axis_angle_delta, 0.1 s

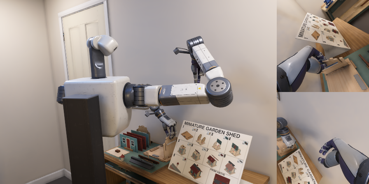R 364 -424 509, 0 0 -100, 100 0 0, 14, tips 15 32 124, 23 61 126, 6 61 125, -10 40 66, -21 39 59. L 437 -241 149, 3 -9 -100, 34 94 -7, 0, tips 15 -39 124, 24 -53 126, 5 -55 125, -10 -43 56, -22 -41 51. Base. Camera -943 -630 668, 91 39 -15, 38 -92 -7

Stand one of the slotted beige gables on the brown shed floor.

right position: 0.0 0.0 0.0; rotation: 0.36 -0.92 0.13 0.1; gripper: 1.4; thumb: 0.0 0.0 0.0; index: 0.0 0.1 0.0; middle: 0.0 0.1 0.0; ring: 0.0 0.0 0.0; little: 0.0 0.0 -0.1
left position: 0.3 -0.2 -0.2; rotation: 0.10 0.99 0.04 0.9; gripper: 0.1; thumb: 0.4 -1.8 -0.7; index: -0.3 1.0 -0.5; middle: 0.0 0.8 -0.4; ring: 0.0 0.0 0.0; little: 0.1 0.1 0.1
base: 0.0 0.0 0.0
